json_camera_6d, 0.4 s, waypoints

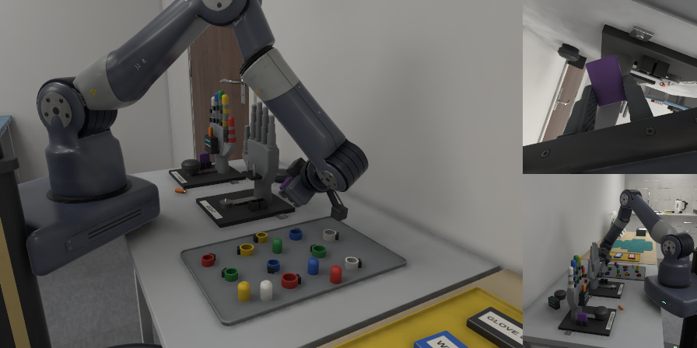R 65 29 847, -33 19 93, -62 69 -36, 33. Base. Camera 362, 0 -95 -30
{"arm": {"position": [0.065, 0.029, 0.847], "rotation": [0.711, 0.694, 0.109, -0.623, 0.695, -0.360], "gripper": 0.033}, "base": [0.000, 0.000, 0.000]}

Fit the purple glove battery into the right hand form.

{"arm": {"position": [0.015, 0.027, 0.847], "rotation": [0.259, 0.931, 0.256, -0.866, 0.341, -0.365], "gripper": 0.026}, "base": [0.000, 0.000, 0.001]}
